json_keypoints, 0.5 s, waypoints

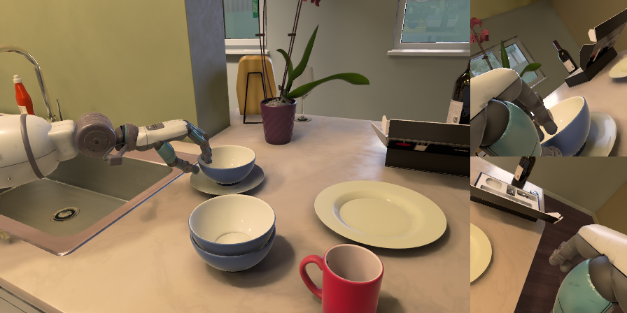R 823 -101 273, 0 0 -100, 100 0 0, 119, tips 21 -14 152, 30 130 154, 6 130 155. L 746 524 78, 56 -14 -82, -79 21 -57, 18, tips 21 -39 153, 30 -77 155, 5 -77 154. Camera 336 -134 428, 57 71 -40, 76 -64 -6
{"right": {"points": [822.8, -101.1, 392.8, 753.2, -101.0, 272.9, 892.2, -101.1, 272.8], "thumb": [21.2, -13.5, 151.9], "index": [30.0, 129.5, 153.6], "middle": [5.7, 130.2, 154.5]}, "left": {"points": [679.6, 541.7, 175.9, 731.1, 528.3, 66.7, 761.3, 520.3, 88.6], "thumb": [21.5, -38.7, 152.9], "index": [30.0, -77.2, 154.6], "middle": [5.5, -77.3, 154.5]}}

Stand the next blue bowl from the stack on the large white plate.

{"right": {"points": [822.8, -101.0, 392.9, 753.2, -100.8, 272.9, 892.2, -101.0, 272.8]}, "left": {"points": [657.2, 540.7, 236.7, 702.0, 525.0, 124.1, 737.6, 510.8, 149.7], "thumb": [21.5, -34.7, 152.9], "index": [30.0, -81.2, 154.6], "middle": [5.5, -81.3, 154.5]}}
